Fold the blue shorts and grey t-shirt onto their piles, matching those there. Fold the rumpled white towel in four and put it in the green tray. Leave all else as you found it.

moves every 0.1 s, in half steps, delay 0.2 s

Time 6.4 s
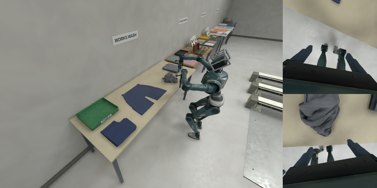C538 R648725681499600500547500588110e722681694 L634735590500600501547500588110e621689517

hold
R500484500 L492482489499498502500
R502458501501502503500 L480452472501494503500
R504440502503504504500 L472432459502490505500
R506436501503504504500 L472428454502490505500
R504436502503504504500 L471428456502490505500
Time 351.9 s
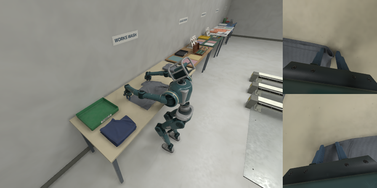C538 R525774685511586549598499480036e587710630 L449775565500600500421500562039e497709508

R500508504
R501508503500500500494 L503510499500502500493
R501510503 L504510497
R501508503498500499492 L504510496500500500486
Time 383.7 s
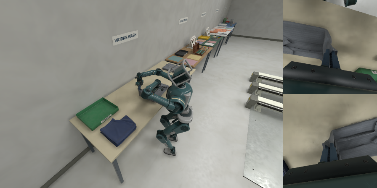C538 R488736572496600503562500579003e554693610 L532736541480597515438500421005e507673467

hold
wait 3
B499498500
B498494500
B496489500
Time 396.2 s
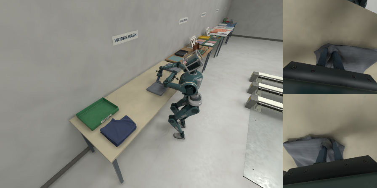C538 R563767672475594476557534575020e649710704 L604765638476597496442483420020e579718576

R503486504498500499500
hold
hold
hold
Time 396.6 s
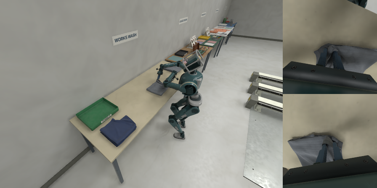C538 R564758673475594476557534575020e651708705 L604765638476597496442483420020e579718576

R500500500
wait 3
R500482500507500495500 L502478501509502491500e482484486
R499466497513500491500 L502456501517506484503e466468474
R495458493515502488500 L498446499520506479500e461464467
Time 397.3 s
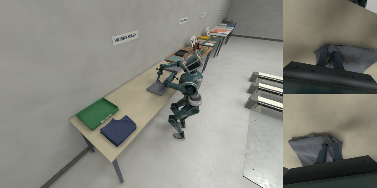C538 R565758674475594476557534575020e651708705 L604765638477597497442483420020e579718576

R494462490515502488509 L498448499517506480506e463466463
R488464485515500488500 L493450492511502488500e473468473
R482466478515500488514 L486452484504500497508e480460478
R473468469515502488500 L476456472497500501500e477442475
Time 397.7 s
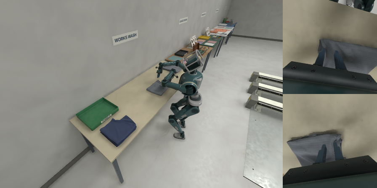C538 R563750672483598487560521577028e644704704 L604754637490599511438502422029e572711569

R467470459515502488507e460490482 L467458463497500501508e475444465
R459470448515500488500e422478456 L461458453497500501500
R456472446514500489500e419468448 L459462452497500501500
R471484465510500494500e447478462 L473478469
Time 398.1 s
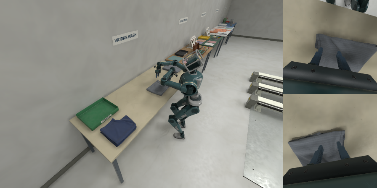C538 R558743665492600497562507578044e632700698 L599744631490599510438502422045e567701563

R490494488e482492486 L490492488
Re496500498
hold
L500502500
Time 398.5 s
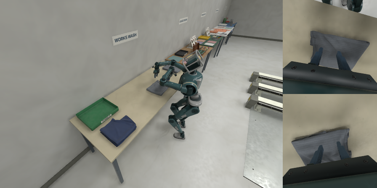C538 R553740658496600503562500579044e621696691 L594740625489599509438501422045e563699556

hold
R486500484500500500504 L488500485498500499503
R461502453499500497500 L463500454
R441504430499500497507 L444502429496500498506
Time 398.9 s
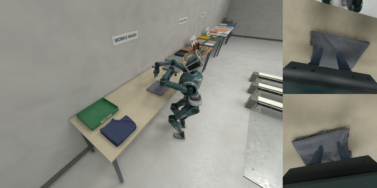C538 R552740658496600503562500579044e621696691 L594740625489599509438500422045e563699557

R439504426499500497500 L440504425497498496500
R443506431498500499503 L448506431497500496504
R446508434498500499500 L449506436496500498500
R448508438498500499503 L452508440496500498503
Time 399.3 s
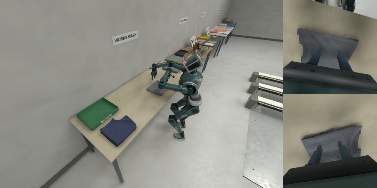C538 R541741644498600502562499579054e609696680 L583741611491599507438500421055e557700543

R451510442498500499500 L456510442497500496500
R456512446498500499500 L458512445497500496500
R457516447498500499500 L461514449496498498500
R460526451 L463526454496498498500
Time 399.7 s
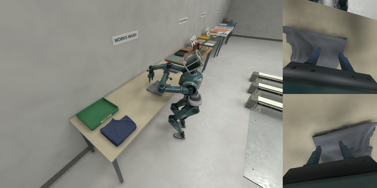C538 R530743631500600501562500579057e599696665 L573743599493600506438500422058e554702528

R463544454 L465544458498500499500
R465562458500500500503 L469562460500500500503
R469574460 L472574463
R477562470 L480562474
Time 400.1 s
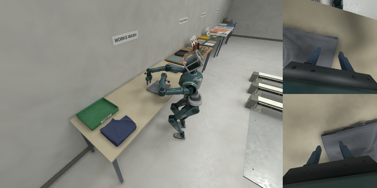C538 R522750621501600500562500578057e592699650 L566750589494600504438500421058e554706516

R488532487501500503500 L491532487
R496506498
L502500501
hold
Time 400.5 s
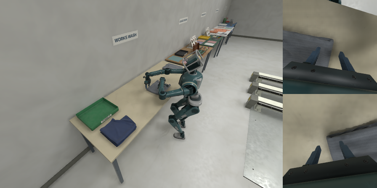C538 R518760616500600500562500578060e590705637 L562760584494600504439500421061e556712508

hold
hold
R502514501504500497500 L502516501502502496500
R504530502504500496500 L504534502505502494500
R504540502507500495500 L504542502507500495500
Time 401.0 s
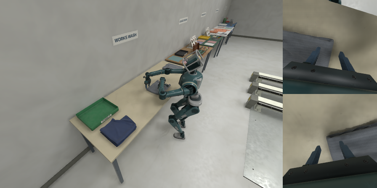C538 R518760616500600500562500578060e590705638 L562760584494600504439500421061e556712508

R503538504507500495500 L504540502507500495500
R504538502507500495500 L504538502508502493500
R505536503507500495500e506518413 L504538502507502495500
R504522502e507512429 L502524501
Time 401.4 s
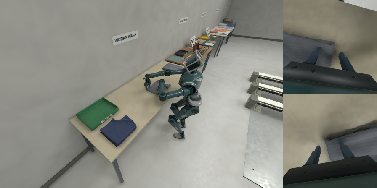C538 R519768617504600504562494578060e590708631 L563768585498600508438505422061e557717506

L500508500503500499500
R501498503502500501500
hold
hold
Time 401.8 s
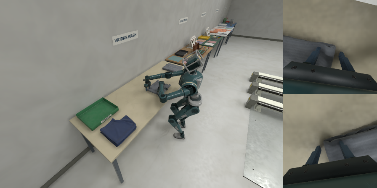C538 R520773617506600508562490578060e591711618 L563773585501599512438510423061e558720504

R499500502
Re498500513
hold
hold
